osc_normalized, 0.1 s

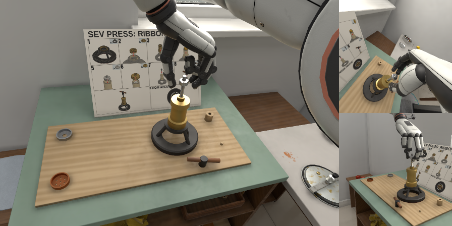R 762 -132 240, -1 0 -100, -22 -98 0, 42, tips 20 35 176, 34 99 178, 9 98 178, -14 57 88, -31 56 78. Camera 343 163 559, 64 -40 -65, -46 -88 10

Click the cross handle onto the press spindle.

[0.000, 0.000, 0.000, 0.000, 0.000, 0.000, 0.39, 0.000, 0.000, 0.000, 0.000, 0.000, 0.000, 0.000, 0.000, 0.000, 0.001, 0.000, 0.007, 0.000, 0.000, 0.000]
